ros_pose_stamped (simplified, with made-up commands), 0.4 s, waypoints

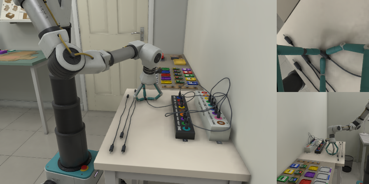R 403 117 -15, -16 32 -93, 42 -83 -36, 18, tips 0 -14 168, 14 8 167, -15 8 167. Base. Camera 611 -817 426, -24 90 -38, 97 25 0
pose: {position: {x: 0.4026, y: 0.1174, z: -0.0154}, orientation: {x: -0.956, y: -0.228, z: 0.041, w: 0.178}}
gripper: {position: 0.0185}
thumb: {thumb_x: 0.0000, thumb_y: -0.0145, thumb_z: 0.1676}
index: {index_x: 0.0137, index_y: 0.0079, index_z: 0.1671}
middle: {middle_x: -0.0146, middle_y: 0.0080, middle_z: 0.1670}
base: {forward: 0.0000, left: 0.0000, turn_left: 0.000}

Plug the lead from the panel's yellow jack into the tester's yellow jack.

pose: {position: {x: 0.4021, y: 0.1193, z: -0.0174}, orientation: {x: -0.959, y: -0.222, z: 0.040, w: 0.173}}
gripper: {position: 0.0112}
thumb: {thumb_x: 0.0000, thumb_y: -0.0156, thumb_z: 0.1675}
index: {index_x: 0.0094, index_y: 0.0055, index_z: 0.1678}
middle: {middle_x: -0.0082, middle_y: 0.0046, middle_z: 0.1671}
base: {forward: -0.0001, left: 0.0000, turn_left: 0.000}
